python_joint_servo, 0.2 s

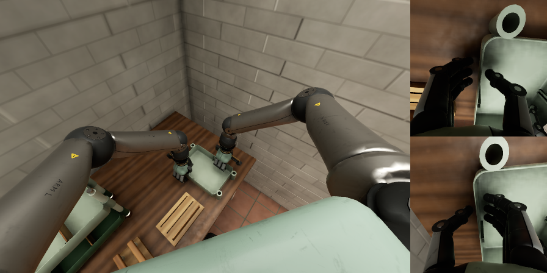R joints 76 33 -122 82 -49 -7 15, 507 -238 38, 1 0 -100, -57 82 0, 19, tips 0 -19 144, 23 17 146, 0 17 146, -23 17 147. L joints 76 -5 -128 63 -52 2 -70, 505 -21 36, 1 0 -100, 59 -81 0, 23, tips 0 21 144, 23 -19 146, 0 -19 146, -23 -18 147. Torso joints 810. Base. Camera 129 -23 830, 59 -17 -79, -28 -96 0
right.servo_j([1.330, 0.573, -2.132, 1.434, -0.850, -0.120, 0.267])
right.gripper.move(0.019)
right.move_thumb(0.000, -0.019, 0.144)
right.move_index(0.023, 0.017, 0.146)
right.move_middle(0.000, 0.017, 0.146)
right.move_ring(-0.023, 0.017, 0.147)
left.servo_j([1.323, -0.094, -2.226, 1.100, -0.900, 0.031, -1.222])
left.gripper.move(0.023)
left.move_thumb(0.000, 0.021, 0.144)
left.move_index(0.023, -0.019, 0.146)
left.move_middle(0.000, -0.019, 0.146)
left.move_ring(-0.023, -0.018, 0.147)
torso.move(0.810)
base.move(0.000, 0.000, 0.000)

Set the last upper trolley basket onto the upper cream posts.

right.servo_j([1.314, 0.576, -2.113, 1.426, -0.854, -0.131, 0.254])
right.gripper.move(0.016)
right.move_thumb(0.000, -0.017, 0.143)
right.move_index(0.023, 0.015, 0.145)
right.move_middle(0.000, 0.015, 0.145)
right.move_ring(-0.023, 0.015, 0.146)
left.servo_j([1.317, -0.095, -2.229, 1.095, -0.895, 0.028, -1.225])
left.gripper.move(0.019)
left.move_thumb(0.000, 0.021, 0.145)
left.move_index(0.023, -0.018, 0.146)
left.move_middle(0.000, -0.018, 0.146)
left.move_ring(-0.023, -0.017, 0.147)
